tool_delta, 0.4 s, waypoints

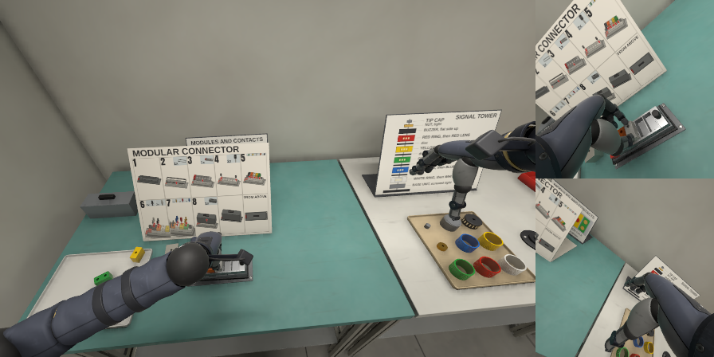R 326 317 310, 0 100 0, -10 0 99, 96, tips 15 -12 123, 21 106 124, 4 106 125, -13 107 122, -28 104 102. L -136 586 303, 0 100 1, 8 1 -100, 9, tips 14 -30 124, 15 -64 125, 6 -44 73, -10 -40 65, -21 -39 59. Base. Head -6 43. Camera 655, 0 68 73, 100 0 0

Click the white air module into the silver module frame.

R500501501500500500500 L499501512501499500491t502487497i503513496m500500496r500499497l500500497 B500500500
